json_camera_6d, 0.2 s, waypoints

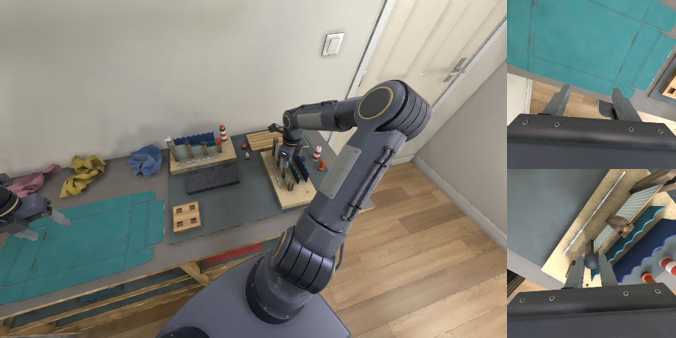R 140 -27 809, 0 63 78, 53 -66 53, 23. L -579 169 543, 0 63 78, 86 -39 31, 67. Base. Head -36 51. Camera 747, 0 -63 -78
{"right": {"position": [0.140, -0.027, 0.809], "rotation": [-0.850, -0.410, 0.330, 0.527, -0.661, 0.534], "gripper": 0.023}, "left": {"position": [-0.579, 0.169, 0.543], "rotation": [-0.502, -0.672, 0.544, 0.865, -0.393, 0.312], "gripper": 0.067}, "base": [0.000, 0.000, 0.000], "head": [-0.630, 0.891]}

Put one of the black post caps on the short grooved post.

{"right": {"position": [0.142, -0.024, 0.812], "rotation": [-0.850, -0.410, 0.330, 0.526, -0.662, 0.534], "gripper": 0.017}, "left": {"position": [-0.579, 0.169, 0.543], "rotation": [-0.502, -0.672, 0.544, 0.865, -0.393, 0.313], "gripper": 0.067}, "base": [0.000, 0.000, 0.000], "head": [-0.630, 0.891]}
